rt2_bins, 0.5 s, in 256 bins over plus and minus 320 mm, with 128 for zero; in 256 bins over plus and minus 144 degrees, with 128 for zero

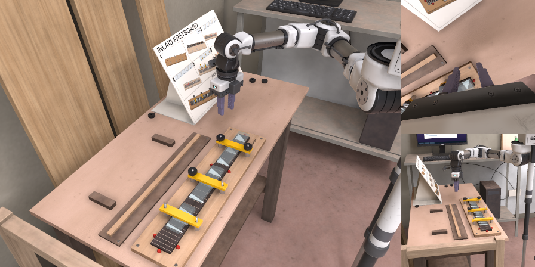R 676 42 88, 0 1 -100, -19 -98 -1, 39. Base. Camera 175 887 753, 46 -64 -62, -82 -57 -2

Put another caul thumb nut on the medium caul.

0 140 75 128 128 128 153 164 128 128 128
